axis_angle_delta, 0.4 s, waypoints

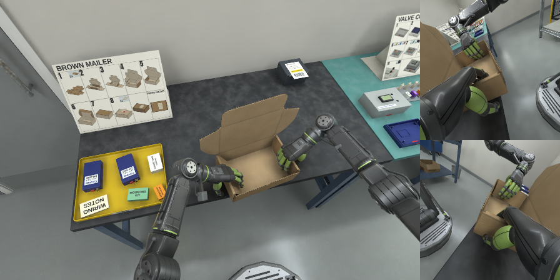R 516 -134 22, -25 15 -96, -12 98 18, 5, tips 18 36 124, 21 55 125, 4 56 124, -13 55 122, -28 61 109. L 483 122 32, -21 -20 -96, -16 97 -17, 63, tips 15 -17 124, 21 -96 125, 4 -94 125, -13 -90 122, -28 -86 109. Base. Camera 198 252 848, 53 -11 -84, -22 -97 -1

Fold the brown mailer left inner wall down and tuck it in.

right position: -0.5 -0.2 -1.5; rotation: -0.09 0.93 -0.36 3.0; gripper: 0.0; thumb: -0.1 1.6 -0.6; index: 0.0 -0.7 -0.2; middle: 0.0 -0.2 -0.1; ring: 0.0 -0.3 -0.1; little: 0.1 0.0 0.0
left position: 0.1 0.0 -0.1; rotation: 0.53 0.80 0.28 0.2; gripper: 0.8; thumb: 0.4 -4.2 -1.5; index: -0.1 2.7 -0.1; middle: 0.1 1.5 -0.2; ring: 0.0 0.6 0.0; little: 0.0 -0.5 0.0
base: 0.0 0.0 0.0
